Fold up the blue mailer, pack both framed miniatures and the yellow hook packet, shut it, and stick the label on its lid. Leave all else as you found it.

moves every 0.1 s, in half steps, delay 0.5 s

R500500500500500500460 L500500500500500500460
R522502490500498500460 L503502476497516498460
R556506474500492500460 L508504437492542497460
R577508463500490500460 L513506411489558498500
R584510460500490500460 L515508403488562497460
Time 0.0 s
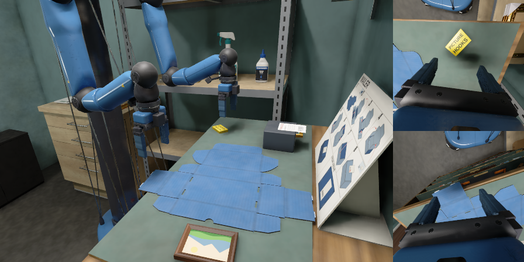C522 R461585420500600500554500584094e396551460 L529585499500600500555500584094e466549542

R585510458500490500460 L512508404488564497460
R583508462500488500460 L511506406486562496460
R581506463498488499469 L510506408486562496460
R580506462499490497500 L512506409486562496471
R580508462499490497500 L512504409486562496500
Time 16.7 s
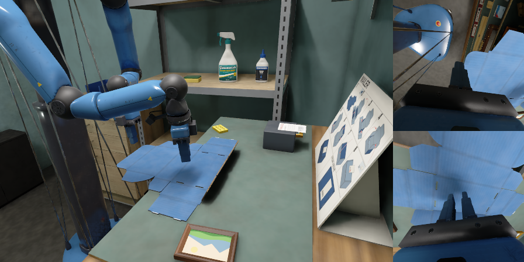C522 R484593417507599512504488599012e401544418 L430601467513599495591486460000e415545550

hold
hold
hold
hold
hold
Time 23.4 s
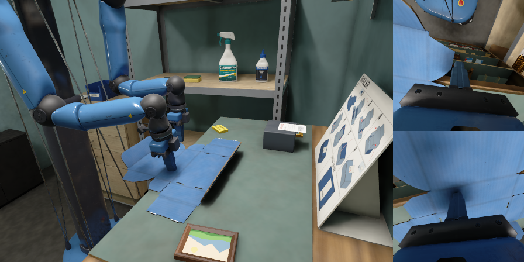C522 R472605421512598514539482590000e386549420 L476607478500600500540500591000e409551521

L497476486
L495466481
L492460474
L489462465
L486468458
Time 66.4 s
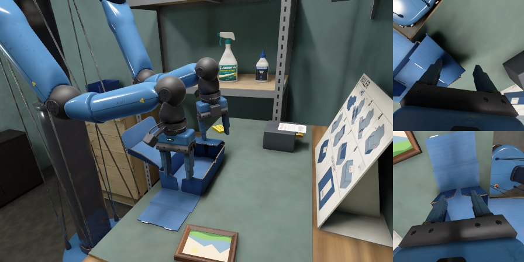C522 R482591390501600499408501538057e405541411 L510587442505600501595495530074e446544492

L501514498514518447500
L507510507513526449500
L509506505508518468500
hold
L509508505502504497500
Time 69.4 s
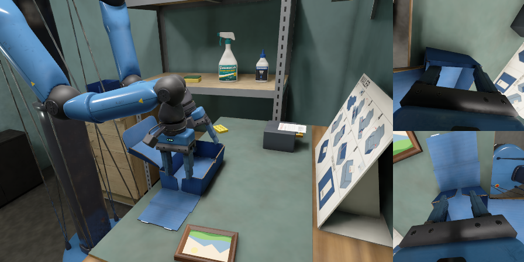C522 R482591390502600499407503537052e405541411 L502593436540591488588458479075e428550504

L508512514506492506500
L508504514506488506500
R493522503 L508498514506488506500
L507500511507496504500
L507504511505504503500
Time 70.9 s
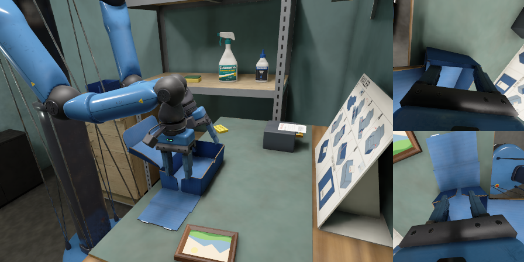C522 R482591390502600499407502538048e405541411 L502593436539591488589459480075e429550503

hold
L505516510508494503500
L506504506507486504500
L501494498506488509500
R496518502501504503500 L496488488507498516500
R499500502502520501500 L490498478502514527500
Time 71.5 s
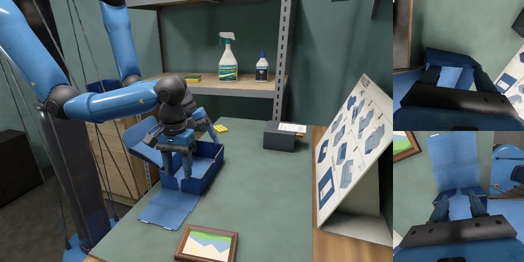C522 R482591390502600499407502538048e405541411 L502594436539591488589459480075e428550504

R498484496502538501460 L487516471497528538500
R492478474502552501460 L486532470494534543500
R485488453502558501460 L481558470492532547500
R481502439500560500460 L478582470494522541500
R511508493502494501470 L509508489502500501500 B500500500
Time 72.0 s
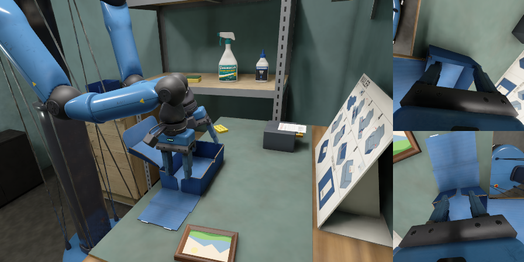C522 R482591390501600499408501539048e405541411 L501592435535594494592465484074e431550500

hold
hold
hold
L496494507
R493496503498502499500
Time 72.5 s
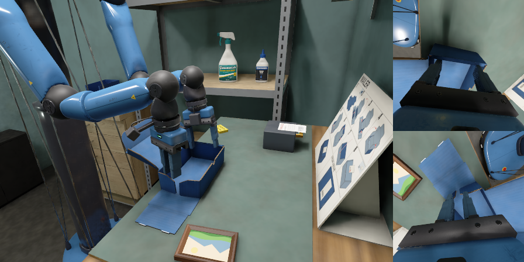C522 R477587384501600499436501577016e404541409 L500591432512598486594484469075e439547495

R488496478500522500500 L492498490499504506500
R482496446500548500500 L485504474498508511500
R478500430500562500500 L483520471498510515500
R473506429500564500500 L484538476496512518500
R470510434500564500500 L488548485497508517500
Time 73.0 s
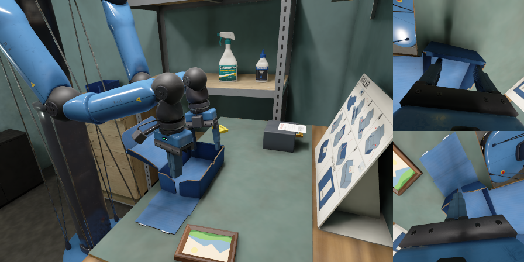C522 R480588386500600501426500567000e405541409 L502592431511599487594486469074e440547494

R470512439499564502500 L492550490497504512500
R474522444499564502500 L493544496
R478536449498564499500 L498534499499500502500
R480548452498564499500 L501522498
R482554456499562502500
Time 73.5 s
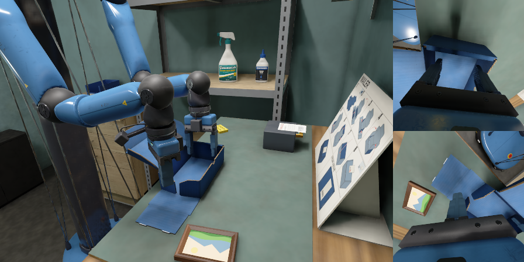C522 R475587373500600500461500592000e403541405 L498596426498599485592495462074e442545492

R490540470499540502500
R500518488500514500500
L500516500
R503500499
hold
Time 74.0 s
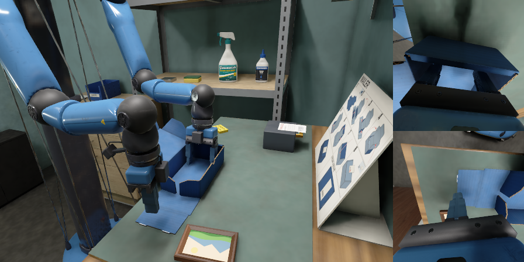C522 R468595358500600500522500598000e400541400 L497605425493598483592500460074e445544490

hold
R504518498
R506532499
R506532499
R506522501
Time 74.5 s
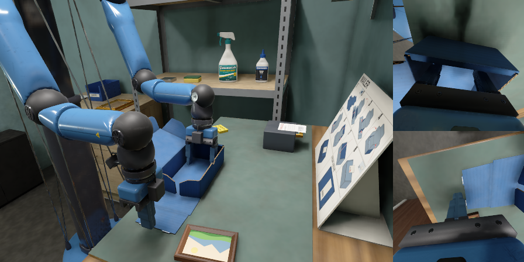C522 R466600354500600500539500592000e400540398 L497605425493598484592500460074e445544490

R506512506
R508506510
R510502511
R510500511
R508490510
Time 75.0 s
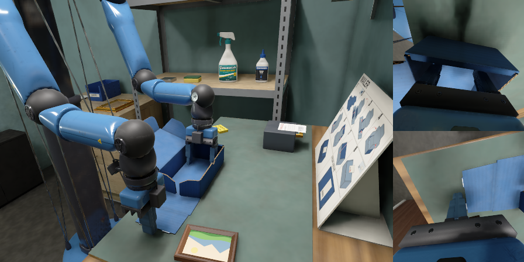C522 R466605354500600500539500592000e401540398 L497605425493598484592500460074e445544490

R507476511503500499500
R510464518506500499500
R514460527509500496500
R520464540524500491500
R525478551537500485500
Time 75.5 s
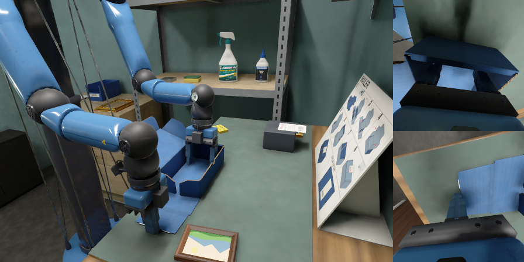C522 R467606356499600499539501592000e401540399 L497605425493598484592500460074e445544490

R526512554532500487500
R521538541516500493540
R506536509500500500540
R493526477490500505540
R487530464483500508540
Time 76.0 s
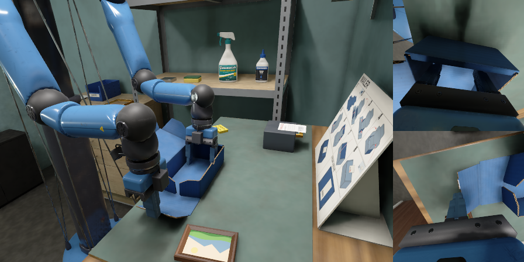C522 R469596360503600506540493591000e401540399 L497605425493598484592500460074e445544490

R487534464480500509540
R493534477479500511540
R500536493480500509540
R504522498485500505538
hold
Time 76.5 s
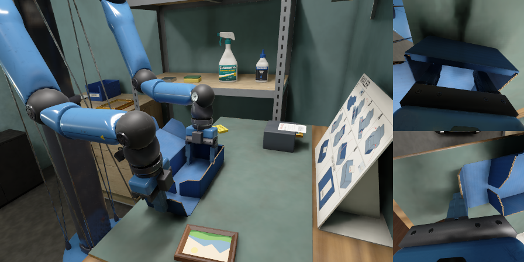C522 R472600365507598516539482590000e401540399 L497605425493598483592500460074e445544490

hold
R504502500
R507502507
R510500514
R509486512
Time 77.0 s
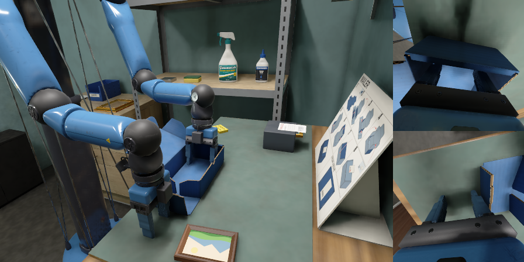C522 R469606360500600501539499592065e401541400 L497605425493598484592500460074e444544490

R508472510
R510464514502496501500
R516460517502490501500
R522458518502470501500
R531460519503450499500
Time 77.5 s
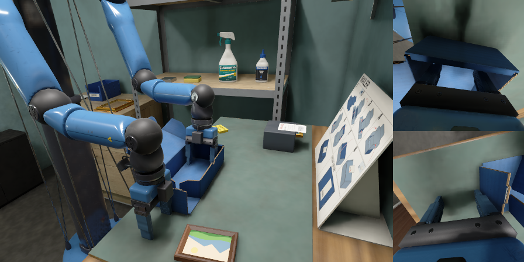C522 R470606361500600500540500592073e401541401 L497605425493598484592500460074e445544490

R531464522507440500500
R530468528514438500500
R527476540518440502500
R524484552518444504500
R520496559516456505500
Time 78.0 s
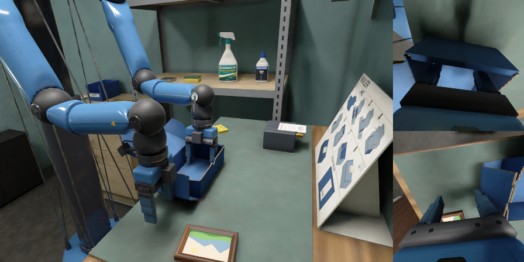C522 R472596364500600500529500596074e402540402 L497605425493598484592500460074e445544490

R518508563511470502500
R517514560503480499500
R517518553494486499500
R514518535476492490500
R511516516459492479500
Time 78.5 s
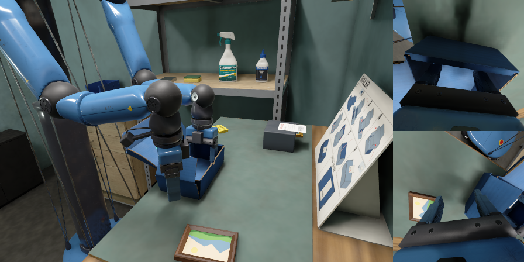C522 R479588374496599511473488596074e410536401 L497605425493598484592500460074e445544490

R503518502453484473500
R501512491452474471500
R503504492460466473500
R506496499473464479500
R506502501485462486500
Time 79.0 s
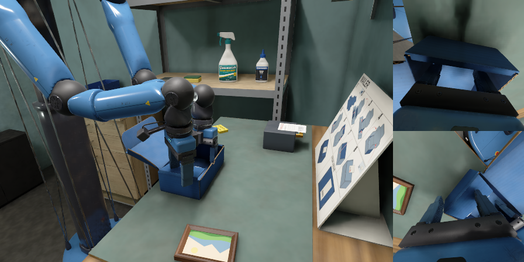C522 R483590389496600506455493589074e410538408 L497605425493598484592500460074e445544490

R504514498493464496500
R498518492497464501500
R495518485497466501500
R493520481497478501500
R494524482498490503500
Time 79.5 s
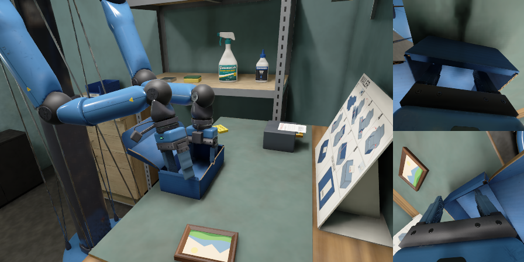C522 R483591390524593473439536571075e392547418 L497605425493598484592500460074e445544490

R494526482497494505500
R496530483
hold
R494528482
hold
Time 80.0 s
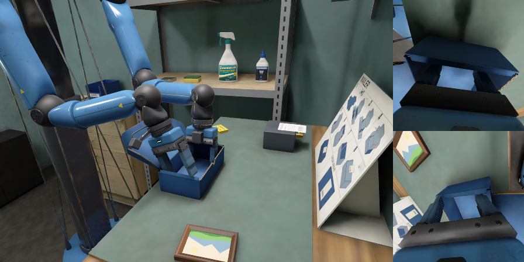C522 R484593392535591480423540550075e386549418 L497605425492598483592500461074e445544490

hold
hold
hold
hold
hold
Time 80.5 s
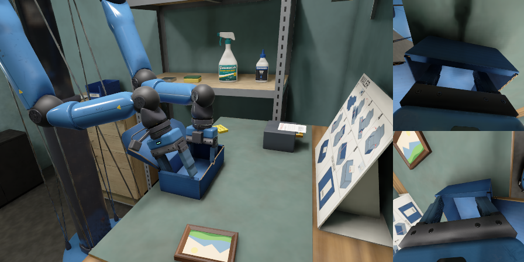C522 R484593391537591479422542546075e385549418 L497605425493598483592500461074e445544490

hold
R498512485503510507500
R500502488503518507500 L500514500
R503490492503522507500 L501496498502494501500
R503478495502514508500 L503472499500486500500
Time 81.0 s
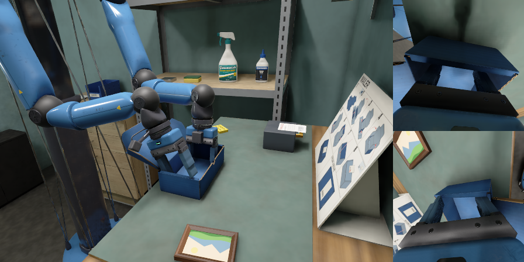C522 R484594391537591479422542546075e385549418 L497605425493598483592500461074e445544490

R507456504507486516500 L503438499498478499500
R507440507514466523520 L502416504497472498500
R508446486518486513500 L506416520497470498500
R511462460518520502500 L515430540497466501500
R515480438519546495500 L525456555497460501500
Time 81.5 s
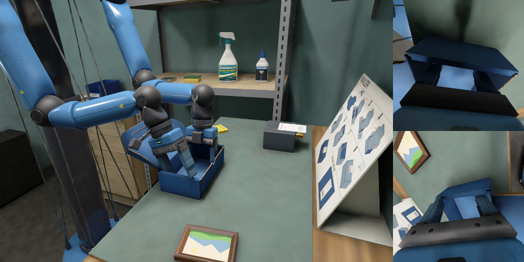C522 R484593391533592477426540553074e387549418 L497605424492598483593501462074e444544490

R516492428519558493500 L529478563496454500500
R517506423518562490500 L529490563496446500500
R516514425516562489500 L525492558497440498500
R514518424516562489500 L524492557495438497500
R514520424518562490500 L522490556495440497500
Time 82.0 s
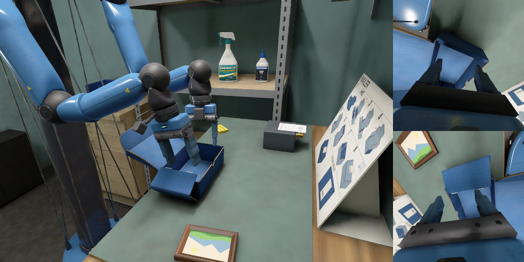C522 R486580387524597490419526553075e398544413 L499585429499598480599499488074e443546493

R515526422516562489500 L522490556496440500500
R517534423516560489500 L525492555496438500500
R516546425516560489500 L525494555495438497500
R514550431515558491500 L523492550495444497500
R507532458509536494500 L513494532498466499500
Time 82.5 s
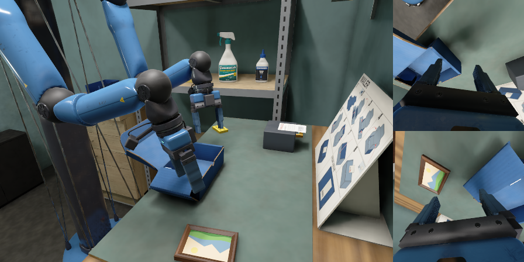C522 R491582367528596493465517592094e404540404 L507581445512597478592498540074e438549502

R502508485502512497500
R500500500
L499500502500500500500
hold
hold
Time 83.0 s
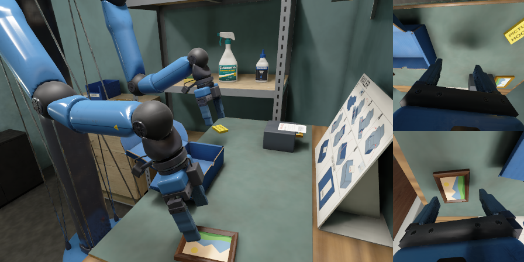C522 R496593346532594491523501597094e409534394 L513578460525595483555500583074e433550507

hold
hold
hold
R499498502 L496498500
R498498503 L494496501
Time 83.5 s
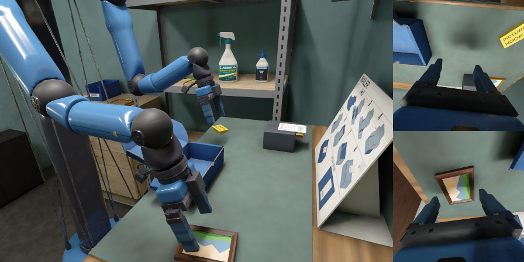C522 R496594344533594490528500596094e410533393 L514578462526595484551500586074e433550507

hold
hold
hold
R515518495
R527536491500498500500
R520536494
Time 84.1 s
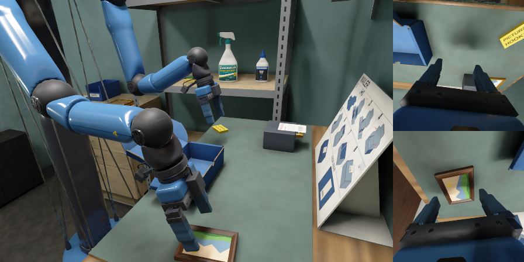C522 R496594344533594490528500596094e409534393 L513578462526595484551500586074e433550507

R508528498
R503524499
R500520500
R497512501
hold
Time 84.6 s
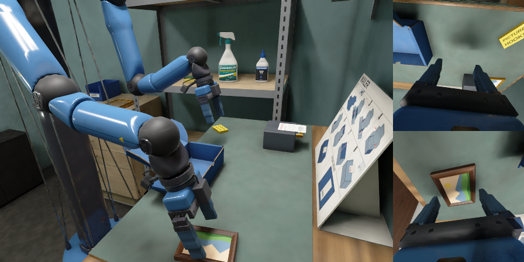C522 R499599343533594491527500596094e413530391 L513578462526595484551500586074e433550507

hold
hold
hold
R499500502500500500495
hold
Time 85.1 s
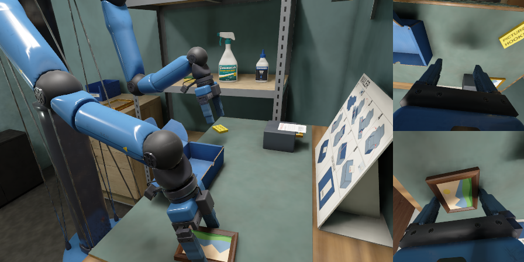C522 R500604343533594491527500596094e415528390 L513578462526595484551500586074e433550507

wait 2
R500500500500500500495
hold
R500500500500500500495
R500500500500500500504
R500484500500494500500
R501454503500484500500
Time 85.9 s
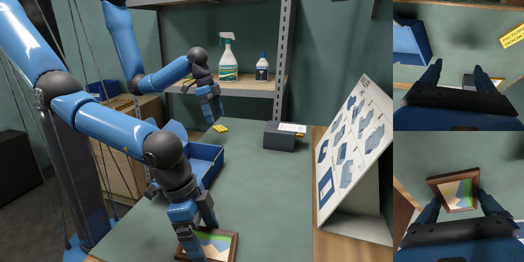C522 R500605343533594490527500596090e415528390 L513578462526595484551500586074e433550507

R497434520500476500500
R494430548502470501500
R493432569500468500500
R492434577500466500500
R492446585502460501500
R491460591502450501500
R490472595502444501500
